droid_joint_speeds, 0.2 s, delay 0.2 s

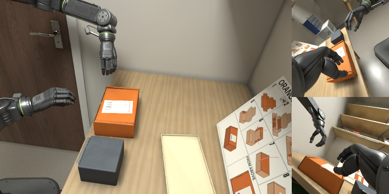R joints 13 23 -78 106 -79 -57 107, 395 67 977, 73 41 -54, 57 6 82, 22, tips 13 22 104, 18 56 105, 3 56 105, -11 58 102, -23 58 92. L joints 55 55 -65 86 104 -67 -62, 502 239 1002, -5 0 -100, -14 99 1, 26, tips 12 -20 105, 18 -58 106, 3 -59 106, -11 -58 102, -23 -60 92. Torso joints 863. Base. Camera 594 -519 1442, 9 79 -60, 100 -6 7

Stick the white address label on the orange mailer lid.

[0.00, 0.00, 0.00, 0.00, 0.00, 0.00, 0.00, 0.73, 0.000, 0.000, 0.000, 0.000, 0.000, 0.000, 0.000, 0.000, 0.000, 0.000, 0.000, 0.000, 0.000, 0.000, 0.000, 0.00, 0.00, 0.00, 0.00, 0.00, 0.00, 0.00, 0.68, 0.000, 0.000, 0.000, 0.000, 0.000, 0.000, 0.000, 0.000, 0.000, 0.000, 0.000, 0.000, 0.000, 0.000, 0.000, 0.000, 0.000, 0.000, 0.00]
